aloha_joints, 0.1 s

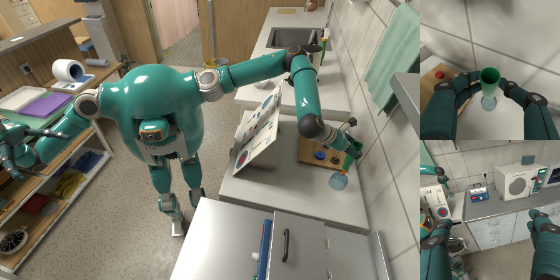R joints 28 55 47 131 -69 93 -87, 330 -278 372, 54 76 -37, 80 -60 -6, 126, tips 0 -75 146, 12 74 147, -12 74 147. L joints 78 107 -81 108 -130 94 23, 366 678 213, 2 82 -57, 100 -2 1, 24, tips 0 21 145, 12 -20 146, -12 -20 146. Torso joints 479. Base. Camera 791 148 777, -71 6 -70, 15 99 -7
[1.363, 1.859, -1.407, 1.886, -2.261, 1.633, 0.409, 0.19, 0.000, 0.021, 0.145, 0.012, -0.020, 0.146, -0.012, -0.020, 0.146, 0.494, 0.952, 0.826, 2.283, -1.202, 1.625, -1.521, 1.00, 0.000, -0.075, 0.146, 0.012, 0.074, 0.147, -0.012, 0.074, 0.147, 0.479, 0.000, 0.000, 0.000]

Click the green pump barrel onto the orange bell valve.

[1.357, 1.847, -1.409, 1.863, -2.270, 1.618, 0.404, 0.07, 0.000, -0.005, 0.133, 0.012, 0.000, 0.139, -0.012, 0.001, 0.138, 0.493, 0.952, 0.825, 2.283, -1.203, 1.626, -1.522, 1.00, 0.000, -0.075, 0.146, 0.012, 0.074, 0.147, -0.012, 0.074, 0.147, 0.480, 0.000, 0.000, 0.000]
